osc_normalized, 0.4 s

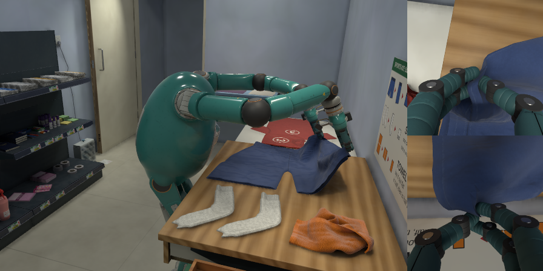R 626 -352 1047, 45 -2 -89, 16 98 6, 0, tips 0 -4 145, 12 8 147, -12 -1 146. L 637 -6 974, 46 -2 -89, -16 -98 -6, 0, tips 0 11 146, 12 -3 147, -12 -6 145. Base. Camera 111 -1503 1476, -2 94 -33, 100 3 3

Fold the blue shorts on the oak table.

[-0.076, 0.025, 0.125, -0.016, -0.026, 0.011, 1.00, 0.000, 0.000, 0.000, 0.000, 0.000, 0.000, 0.000, 0.000, 0.000, -0.053, 0.013, 0.070, -0.019, -0.016, 0.020, 1.00, 0.000, 0.000, 0.000, 0.000, 0.000, 0.000, 0.000, 0.000, 0.000, 0.000, 0.000, 0.000]
